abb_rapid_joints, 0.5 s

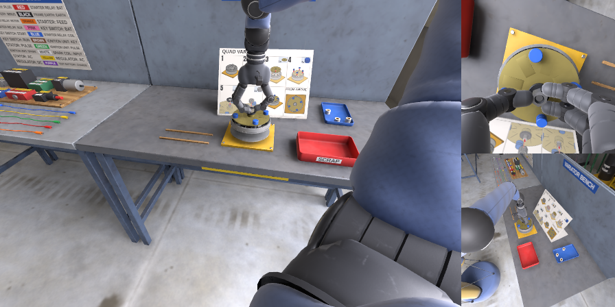R joints -9 129 1 113 -63 30 74, 584 -608 115, 1 0 -100, 64 77 1, 11, tips 0 -18 158, 15 15 160, -15 16 160. Torso joints 535. Base. Head -43 39. Camera 116 -66 482, 57 -53 -63, -68 -73 0
MoveAbsJ [-9.0,129.2,0.9,113.3,-63.2,30.3,74.3], vmax, fine, tool0;
g_MoveTo 11.2;
Set_thumb [0.0,-18.2,158.3];
Set_index [15.2,14.7,159.9];
Set_middle [-15.2,16.1,160.3];
Set_torso [535.3];
Set_base [0.0,0.0,0.0];
Set_head [-42.9,38.8];

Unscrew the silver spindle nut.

MoveAbsJ [-9.3,134.1,-4.0,113.5,-55.6,32.4,19.3], vmax, fine, tool0;
g_MoveTo 0.0;
Set_thumb [0.0,-9.1,153.9];
Set_index [15.2,6.1,155.9];
Set_middle [-15.2,6.7,156.1];
Set_torso [536.5];
